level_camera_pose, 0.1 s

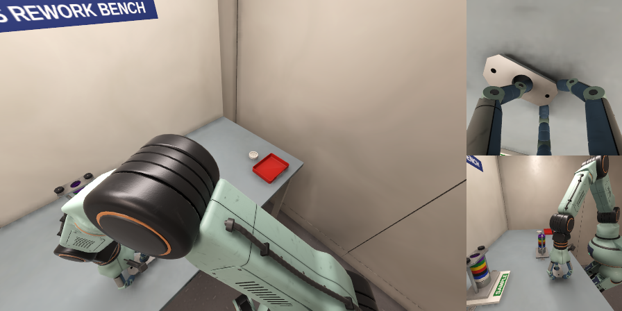R -330 644 131, -1 100 0, -73 0 -69, 46, tips 0 -31 147, 27 16 146, -27 15 146. Base. Camera 1515, 0 70 71, 100 0 0
R417661283499600500427500431046t500500500i500500500m500500500 B500500500

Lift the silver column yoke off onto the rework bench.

R417657283499600500427500432066t500489500i509505500m491506500
